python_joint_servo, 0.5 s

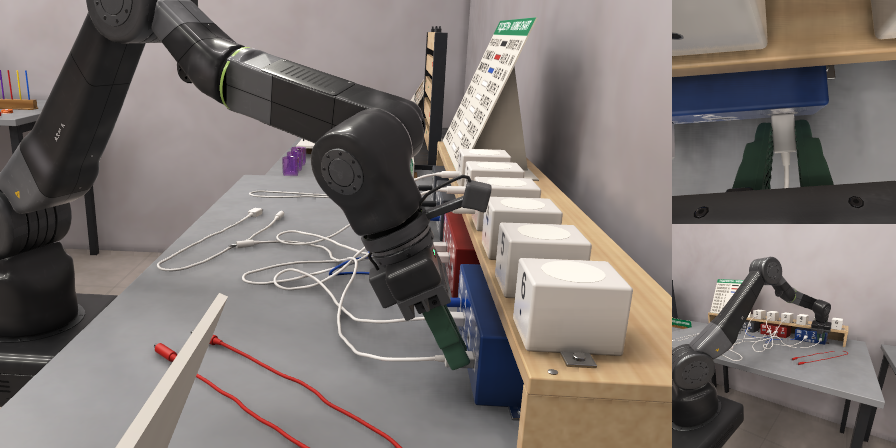R joints 24 50 54 14 52 -31, 714 -317 47, 46 0 -89, 1 -100 0, 17. Torso joints 299. Base. Camera 641 -938 362, -8 96 -28, 100 9 1
arm.servo_j([0.423, 0.869, 0.939, 0.246, 0.904, -0.548])
arm.gripper.move(0.017)
torso.move(0.299)
base.move(0.000, 0.000, 0.000)

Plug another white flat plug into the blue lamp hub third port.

arm.servo_j([0.420, 0.871, 0.933, 0.240, 0.912, -0.541])
arm.gripper.move(0.028)
